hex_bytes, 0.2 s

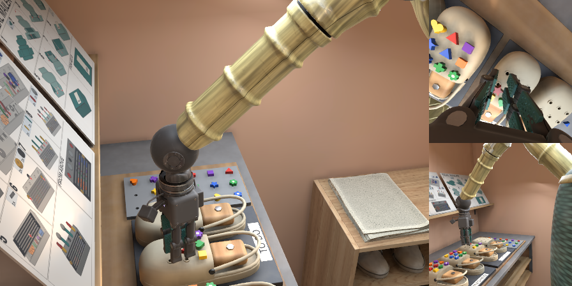R -69 735 802, 0 100 0, -48 0 88, 20. Camera 870, 0 52 85, 100 0 0

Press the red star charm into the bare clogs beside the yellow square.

8047F687E800800801DE3
